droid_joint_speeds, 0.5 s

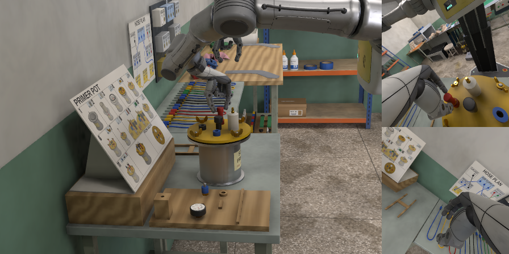R joints 71 95 -71 114 -105 52 -136, 562 -372 302, 0 0 -100, 100 1 0, 44, tips 14 20 134, 26 81 135, 7 81 136, -11 44 71. L joints 97 33 -115 75 -22 64 68, 557 -12 220, -2 -1 -100, 76 65 -3, 17, tips 15 -28 134, 16 -73 135, 7 -49 70, -11 -45 63. Torso joints 811. Base. Camera 365 1463 687, 18 -92 -34, -98 -17 -6

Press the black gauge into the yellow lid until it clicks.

[0.00, 0.00, 0.00, 0.00, 0.00, 0.00, 0.00, 0.57, 0.000, 0.000, 0.000, 0.000, 0.000, 0.000, 0.000, 0.000, 0.000, 0.000, 0.000, 0.000, 0.07, 0.04, 0.00, 0.04, 0.03, 0.04, 0.03, 0.79, -0.002, 0.009, 0.002, 0.001, -0.008, 0.000, 0.000, 0.003, 0.012, 0.000, 0.001, 0.008, 0.000, 0.000, 0.000, 0.000]
